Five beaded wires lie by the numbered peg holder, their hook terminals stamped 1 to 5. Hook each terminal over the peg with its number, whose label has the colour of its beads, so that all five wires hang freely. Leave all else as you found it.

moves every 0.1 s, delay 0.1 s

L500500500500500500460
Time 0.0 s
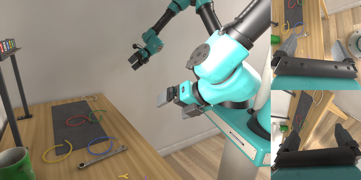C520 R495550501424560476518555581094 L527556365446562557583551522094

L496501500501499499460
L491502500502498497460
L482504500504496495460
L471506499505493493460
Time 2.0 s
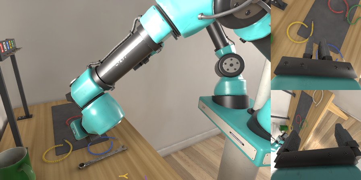C520 R494550501424560476518555581094 L450581368443563552569502573017

L493507504501499499500
L498503502500499500500
L500500500
hold
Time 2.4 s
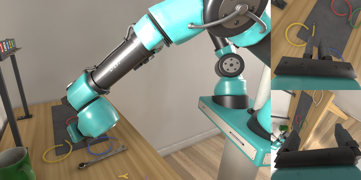C520 R495550501424560476518555581094 L448583369442563552567500574017

hold
L495503504
L487507510
L480512516
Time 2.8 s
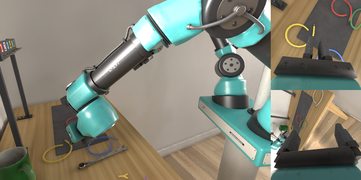C520 R494550501424560476518555581094 L446584370442563552567500574017

L476516518500501500500
L479518517
L485518513
L491515507
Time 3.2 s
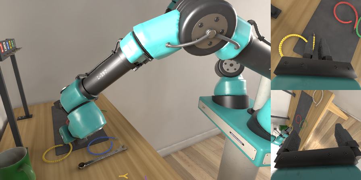C520 R495550501424560476518555581094 L437591378443563553568500573017

L496511502
L499505500
hold
hold
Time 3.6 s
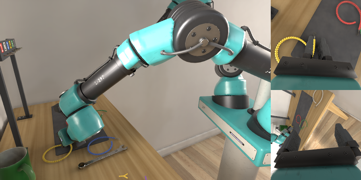C520 R495550501424560476518556581094 L435594379443563553568500574016

L500503500
L500501500500500500484
hold
hold
hold
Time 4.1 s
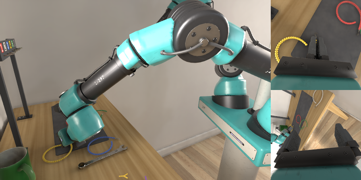C520 R495550501424560476518556581094 L435594379443563553568500574005

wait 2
L500493500
L500484501500500502500
L498470502500500506500
L497461504499499508500
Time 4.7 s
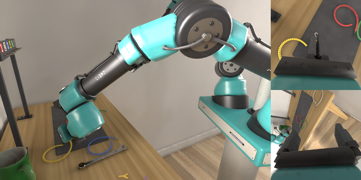C520 R495550501424560476518556581094 L435589379441561553568502574005

L496453508499499511500
L494451512499499513500
L491451514499499515500
L490452518500499516500
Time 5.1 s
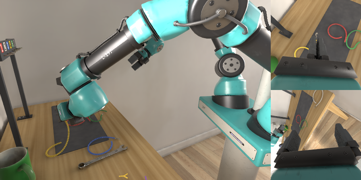C520 R494550501424560476518556581094 L433568383430551550565515575005

L488454521501500516500
L487456523502502516500
L485458523503503517500
L484462522503502517500
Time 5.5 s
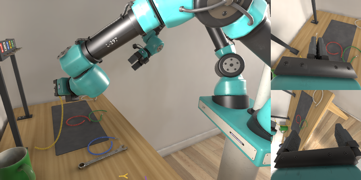C520 R495550501424560476518555581094 L428548393420532551560529575005

L485468520504501517500
L485472517505501518500
L485476514505501518500
L486479512504499518500
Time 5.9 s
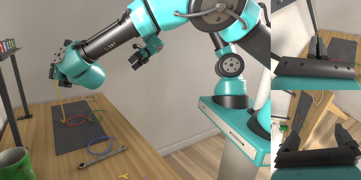C520 R495550501424560476518555581094 L421534401416508554552540576005

L487482509504497517500
L487485507505497517500
L488486504505496517500
L488489502504495517500
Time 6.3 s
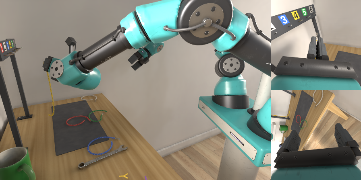C520 R494550501424560476518555581094 L415526405415483550537547580005

L489490500504494516500
L491492499503493514500
L493493498503493512500
L493495498503495510500
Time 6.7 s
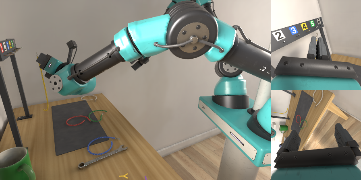C520 R495550501424560476518555581094 L411521405417462540518549585005

L493496498502496508500
L494497497501497506500
L496497498500498504500
L497499498500498503500
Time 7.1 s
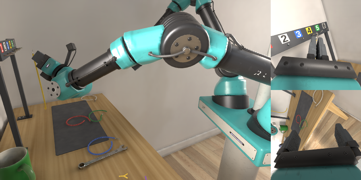C520 R494550501424560476518555581094 L408519403419452534508549587005

L498499499
hold
hold
hold
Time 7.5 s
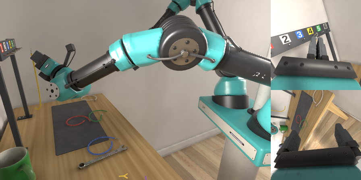C520 R495550501424560476518556581094 L407519403420450533506549587005

hold
hold
hold
hold
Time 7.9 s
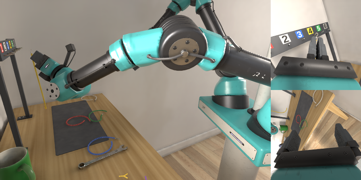C520 R495550501424560476518556581094 L407519403420450533506549587005

hold
hold
hold
hold
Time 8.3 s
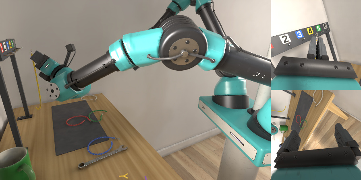C520 R495550501424560476518556581094 L407519403420450533506549587005

hold
hold
hold
hold
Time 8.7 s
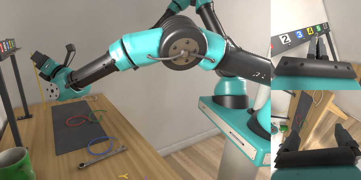C520 R495550501424560476518556581094 L407519403420450533506549587005

hold
hold
hold
hold
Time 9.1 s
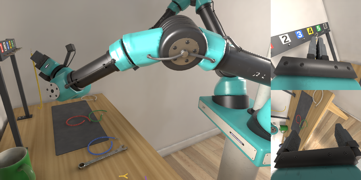C520 R495550501424560476518556581094 L407519403420450533506549587005

hold
hold
hold
hold
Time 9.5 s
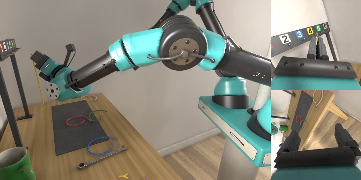C520 R495550501424560476518556581094 L407519403420450533506549587005

hold
hold
hold
hold
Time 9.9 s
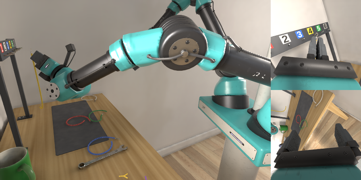C520 R495550501424560476518556581094 L407519403420450533506549587005

hold
hold
hold
hold
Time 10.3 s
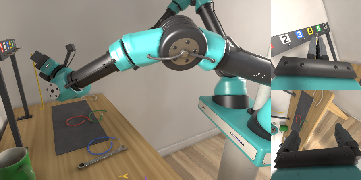C520 R495550501424560476518556581094 L407519403420450533506549587005

hold
hold
hold
hold
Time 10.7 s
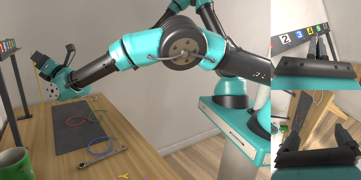C520 R495550501424560476518556581094 L407519403420450533506549587005

hold
hold
L496499502
L492498504
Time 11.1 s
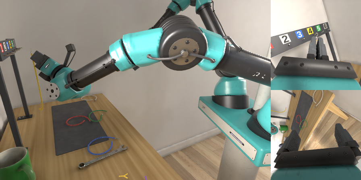C520 R495550501424560476518556581094 L407519403420450533506549587005

L486498507
L481499508
L479499506
L479499504
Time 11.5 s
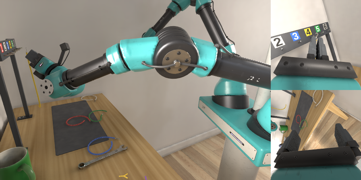C520 R495550501424560476518555581094 L400518406420450533506549587005

L482500500
L484501497
L489501495
L494501496
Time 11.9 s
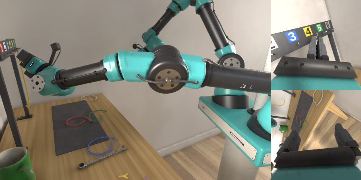C520 R494550501424560476518555581094 L392518406420450534506549587005

L499501495
L502501494
L503500493
L503501495
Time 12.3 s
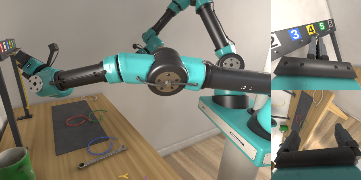C520 R494550501424560476518556581094 L392519403420450533506549587005

L502503497
hold
L500502500
hold
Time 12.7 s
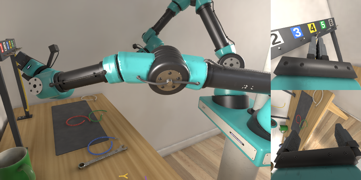C520 R495550501424560476518556581094 L393519402420450533506549587005

L500500500
hold
hold
hold
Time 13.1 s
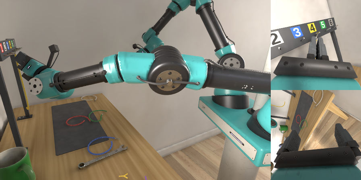C520 R495550501424560476518556581094 L393520402420450533506549587005

hold
hold
hold
hold
